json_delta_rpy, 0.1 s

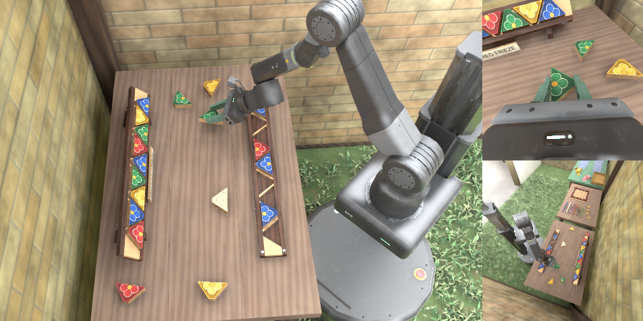R 210 -594 55, 43 -68 -59, -85 -53 -1, 43. Base. Camera 845 130 1264, -39 -37 -84, -68 73 0

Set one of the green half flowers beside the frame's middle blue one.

{"arm": {"position": {"x": 2.3, "y": 10.8, "z": 5.5}, "rotation": {"roll": 2.0, "pitch": -0.3, "yaw": -3.4}, "grip": 0.30}}
